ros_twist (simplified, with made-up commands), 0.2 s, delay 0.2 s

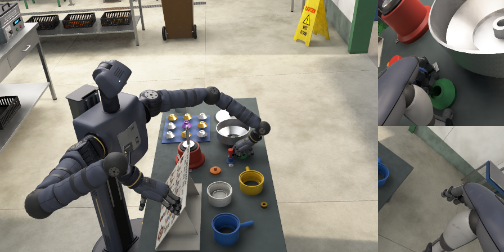R 518 -322 426, 0 1 -100, 87 50 0, 96, tips 15 -12 123, 21 106 124, 4 106 125, -13 107 122, -28 104 102. L 405 522 -3, -3 5 -100, 87 50 0, 38, tips 15 -11 114, 15 -84 115, 6 -43 74, -10 -40 66, -21 -39 60. Base. Camera 1136 -1007 1336, -47 68 -55, 85 53 -7

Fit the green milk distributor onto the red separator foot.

right_twist: {linear: {x: 0.000, y: 0.000, z: 0.000}, angular: {x: 0.00, y: 0.00, z: 0.00}}
right_gripper: {position: 0.096}
right_thumb: {thumb_x: 0.000, thumb_y: 0.000, thumb_z: 0.000}
right_index: {index_x: 0.000, index_y: 0.000, index_z: 0.000}
right_middle: {middle_x: 0.000, middle_y: 0.000, middle_z: 0.000}
right_ring: {ring_x: 0.000, ring_y: 0.000, ring_z: 0.000}
right_little: {little_x: 0.000, little_y: 0.000, little_z: 0.000}
left_twist: {linear: {x: 0.001, y: 0.000, z: -0.011}, angular: {x: 0.00, y: -0.01, z: 0.02}}
left_gripper: {position: 0.032}
left_thumb: {thumb_x: -0.002, thumb_y: -0.003, thumb_z: 0.013}
left_index: {index_x: -0.002, index_y: 0.001, index_z: 0.016}
left_middle: {middle_x: 0.000, middle_y: 0.000, middle_z: 0.000}
left_ring: {ring_x: -0.003, ring_y: -0.002, ring_z: -0.005}
left_little: {little_x: 0.000, little_y: 0.000, little_z: 0.000}
cmd_vel: {linear: {x: 0.000, y: 0.000}, angular: {z: 0.00}}
